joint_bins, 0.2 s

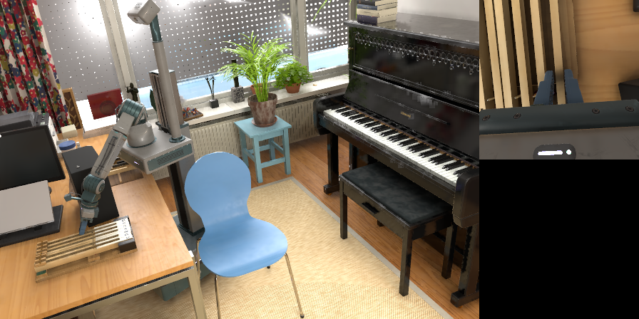R joints -68 66 -39 84 20 27 55, 581 368 61, 43 -16 -89, -34 -94 0, 15. Torso joints 543. Base. Camera 930 1999 1039, -54 -71 -44, -75 65 -12

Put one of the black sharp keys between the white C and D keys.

125 121 125 129 126 134 128 36 128 128 128 128
